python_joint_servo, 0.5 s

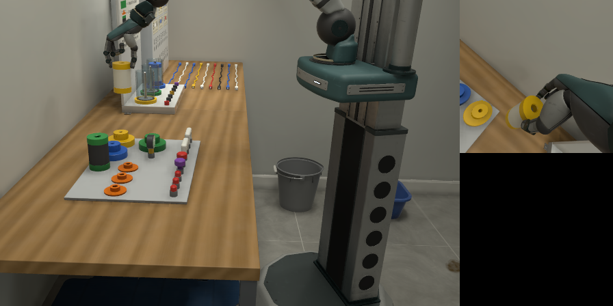R joints 16 36 91 17 0, 690 -161 238, 0 0 -100, 96 -28 0, 32, tips 15 14 124, 14 77 125, 6 45 63. Torso joints 727. Base. Camera 757 1298 518, -26 -89 -37, -96 27 3
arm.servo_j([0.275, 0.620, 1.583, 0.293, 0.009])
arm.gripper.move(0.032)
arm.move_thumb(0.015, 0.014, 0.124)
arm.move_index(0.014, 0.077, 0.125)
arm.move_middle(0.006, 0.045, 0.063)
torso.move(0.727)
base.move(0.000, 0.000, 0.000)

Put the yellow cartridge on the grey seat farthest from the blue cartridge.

arm.servo_j([0.502, 0.623, 1.533, 0.343, 0.004])
arm.gripper.move(0.017)
arm.move_thumb(0.016, 0.030, 0.122)
arm.move_index(0.016, 0.061, 0.122)
